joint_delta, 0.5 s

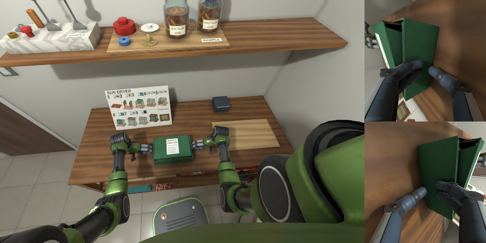R joints 17 -1 84 10 -84 -96, 461 -203 35, 16 75 -64, 13 63 77, 18, tips 0 -6 145, 12 28 145, -12 29 146. L joints 0 10 72 10 -84 -99, 505 95 47, -11 -76 -64, 9 64 -76, 11, tips 0 15 146, 12 -13 146, -12 -13 146. Torso joints 745. Base. Camera 103 -18 939, 54 -14 -83, -25 -97 0

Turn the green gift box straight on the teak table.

R539471579486467487502t500500499i500502502m500502501 L522499562500404521504t500501500i500498501m500496501 B500500500
